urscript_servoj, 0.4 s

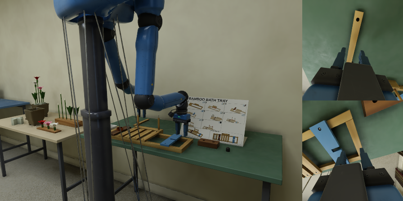R joints -8 -15 106 0 -91 0, 341 -180 892, 0 0 -100, 14 -99 0, 44. L joints 27 22 57 0 -79 -9, 506 432 864, 0 0 -100, 31 -95 0, 44. Torso joints 841. Base. Camera -580 -995 1306, 63 76 -17, 76 -65 -2
servoj([-0.1357, -0.2573, 1.8539, 0.0015, -1.5928, -0.0054]) # right
rq_move(136) # right
servoj([0.4700, 0.3925, 0.9891, -0.0007, -1.3820, -0.1507]) # left
rq_move(136) # left
set_torso([0.841])
set_base([0.000, 0.000, 0.0000])

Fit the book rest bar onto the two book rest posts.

servoj([-0.1370, -0.2561, 1.8532, 0.0010, -1.5934, -0.0047]) # right
servoj([0.4728, 0.4444, 0.8026, -0.0007, -1.2478, -0.1534]) # left
set_base([0.000, 0.000, -0.0002])
